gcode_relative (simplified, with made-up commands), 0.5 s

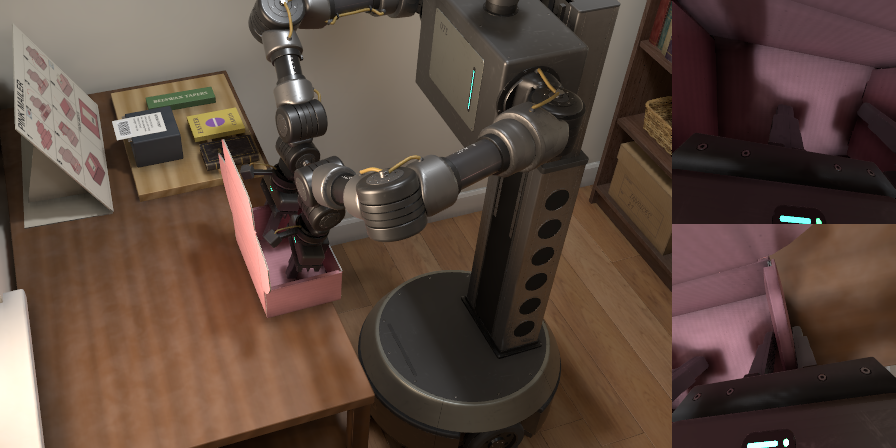R 534 -12 805, 35 -2 -94, 0 -100 2, 25. L 520 125 797, 25 -17 -95, -10 -98 15, 0. Base. Camera 871 1309 2096, -26 -68 -69, -94 34 2

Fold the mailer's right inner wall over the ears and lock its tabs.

T1 G91 G1 X-0.1 Y-0.8 Z3.3 A0.2 B-0.2 C0.2 S14.6
